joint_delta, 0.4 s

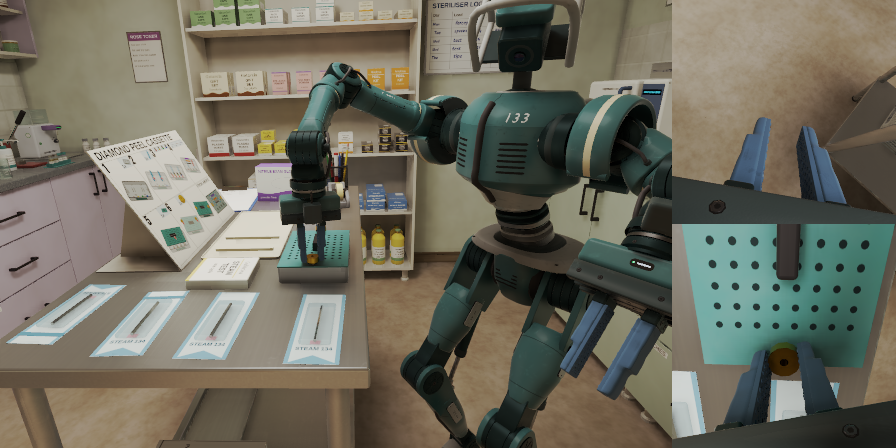R joints 116 11 -130 75 -54 67 158, 534 -74 59, 0 0 -100, -94 35 0, 24. L joints 23 62 0 107 -120 82 12, 516 436 109, 64 -3 -77, -6 -100 -1, 24. Torso joints 375. Base. Camera 875 575 367, -50 -81 -32, -85 53 -3

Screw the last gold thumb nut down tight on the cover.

R493509514503485507412515 B500500500
